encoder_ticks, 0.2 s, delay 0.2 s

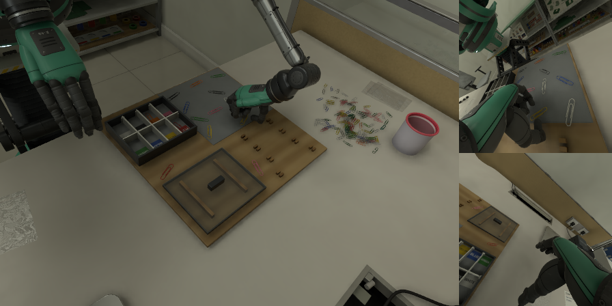R joints 115 28 -85 125 -112 97 -86, 430 9 207, 0 0 -100, 100 0 0, 96, tips 15 -12 123, 21 106 124, 4 106 125, -13 107 122, -28 104 102. L joints -62 133 38 62 141 -96 -154, 479 396 17, -3 -2 -100, 88 48 -4, 17, tips 17 -25 107, 17 -70 108, 7 -43 74, -10 -40 66, -21 -39 60. Torso joints 162. Camera 892 -104 609, -43 49 -75, 64 76 13
3357,2371,1085,3472,771,3151,1074,96,15,-12,123,21,106,124,4,106,125,-13,107,122,-28,104,102,1345,3566,2482,2748,3647,957,299,17,17,-25,107,17,-70,108,7,-43,74,-10,-40,66,-21,-39,60,162

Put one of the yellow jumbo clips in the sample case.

3356,2371,1085,3472,771,3151,1074,96,15,-12,123,21,106,124,4,106,125,-13,107,122,-28,104,102,1344,3566,2481,2751,3644,962,301,16,17,-26,107,17,-68,108,6,-43,73,-10,-41,66,-21,-39,60,162
